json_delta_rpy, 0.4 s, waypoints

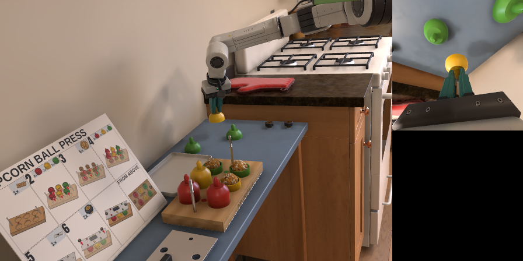R 873 -316 105, 24 -30 -92, 79 61 0, 13. Base. Camera 388 1077 598, 36 -86 -36, -93 -33 -14

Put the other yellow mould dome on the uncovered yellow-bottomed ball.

{"arm": {"position": {"x": -50.9, "y": 133.1, "z": 43.3}, "rotation": {"roll": 0.2, "pitch": 0.3, "yaw": -0.1}, "grip": 0.00}, "base": {"forward": 0.0, "left": -0.1, "turn_left": 0.0}}
